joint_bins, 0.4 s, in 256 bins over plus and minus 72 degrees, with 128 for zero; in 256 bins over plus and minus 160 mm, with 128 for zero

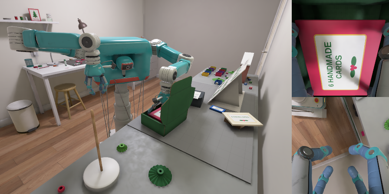R joints 93 66 -74 112 -77 89 -74, 426 -226 200, 0 0 -100, 76 -65 0, 43, tips 0 -28 123, 28 0 123, 0 29 123, -28 0 123. L joints 78 27 -66 72 -103 90 -55, 532 88 58, 1 0 -100, -40 -92 -1, 126, tips 0 84 116, 85 0 116, 0 -85 115, -85 0 116. Torso joints 385. Base. Camera 1085 -282 464, -82 38 -43, 42 91 2

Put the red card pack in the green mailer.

128 128 128 128 128 128 128 88 128 128 128 128 128 128 128 128 128 128 128 128 124 126 125 125 125 122 127 255 128 128 128 128 128 128 128 128 128 128 128 128 128 128 128 128
